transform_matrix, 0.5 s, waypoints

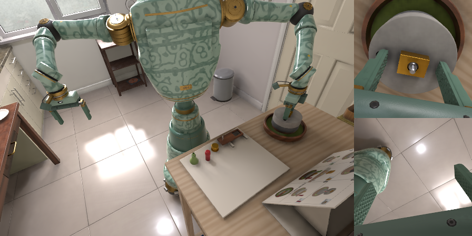R 260 -503 253, 0 0 -100, -1 -100 0, 110. L 309 458 107, 1 0 -100, -65 76 0, 68. Base. Camera 928 -99 738, -75 3 -66, 14 98 -11
right matrix: 1.000 -0.010 0.000 0.260 -0.010 -1.000 -0.001 -0.503 0.000 0.001 -1.000 0.253; gripper: 0.110
left matrix: -0.761 -0.649 0.007 0.309 -0.649 0.761 0.003 0.458 -0.008 -0.002 -1.000 0.107; gripper: 0.068
base: 0.000 0.000 0.000

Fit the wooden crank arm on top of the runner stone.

left matrix: -0.845 -0.534 0.008 0.310 -0.534 0.845 0.002 0.438 -0.008 -0.002 -1.000 0.141
